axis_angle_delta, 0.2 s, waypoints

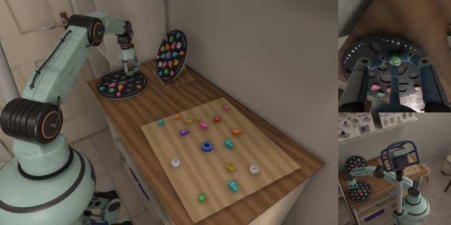R 452 481 36, -1 0 -100, 32 -95 -1, 24, tips 0 -19 146, 19 11 146, -16 10 146. Base. Camera 66 -633 721, 37 66 -66, 85 -52 -5

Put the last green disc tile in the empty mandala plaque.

position: 0.0 -0.1 -0.5; rotation: -0.60 -0.41 0.69 0.5; gripper: 0.9; thumb: 0.1 0.9 -0.4; index: -2.2 -1.1 -1.3; middle: 1.7 -0.5 -0.8
base: 0.0 0.0 0.0
